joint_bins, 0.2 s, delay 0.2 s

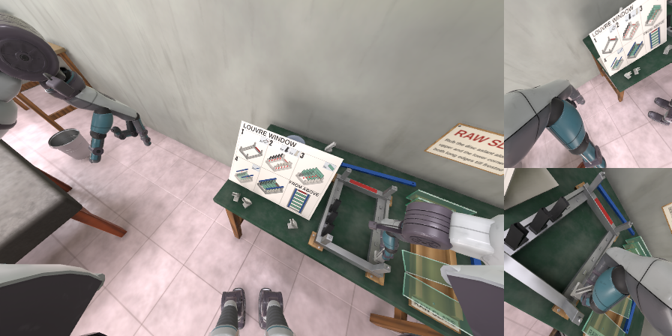R joints 72 96 -108 141 39 -76 80, 219 -461 88, -52 -8 -85, 77 -47 -43, 0, tips 22 42 153, 24 69 155, 9 56 78. L joints 48 75 -26 128 85 -96 16, 447 371 364, -37 20 -91, -80 43 42, 85, tips 22 14 152, 22 -130 153, 9 -54 93. Torso joints 557. Base. Head 0 54. Camera 117 0 727, 58 0 -81, 0 -100 0

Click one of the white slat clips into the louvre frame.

128 127 128 127 129 128 127 0 128 128 128 128 128 128 128 128 128 129 126 127 127 127 126 128 183 128 128 128 128 128 128 128 128 128 128 128 128 128 128 128
